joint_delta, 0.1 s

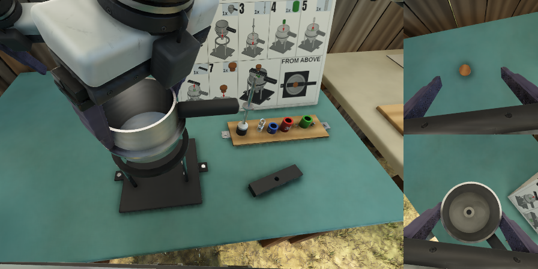R joints 103 6 -66 110 -88 95 53, 336 96 200, 24 31 -92, 79 -61 0, 112. L joints 77 58 -54 97 -111 95 37, 570 361 122, 42 4 -90, 9 -100 0, 128. Torso joints 295. Base. Camera 145 2 397, 61 2 -79, 3 -100 0

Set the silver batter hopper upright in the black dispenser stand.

R483502479519477488508490
